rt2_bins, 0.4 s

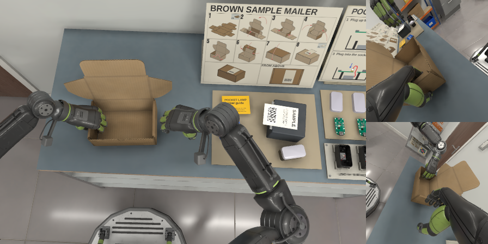R 454 -210 165, 1 0 -100, 32 95 0, 58, tips 15 10 124, 21 83 125, 4 84 125, -13 84 121, -27 86 109. L 497 88 32, 0 4 -100, -2 100 4, 7, tips 16 -37 123, 21 -60 124, 4 -58 125, -13 -58 122, -27 -59 109. Base. Camera 214 -229 1014, 31 1 -95, 2 -100 0

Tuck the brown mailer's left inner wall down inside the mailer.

0 128 128 128 128 128 128 101 128 128 128 128 128 128 128 128 128 128 128 128 128 128 128 127 128 129 128 128 128 231 128 130 129 128 127 129 128 128 128 128 128 128 128 128 128 128 128 128
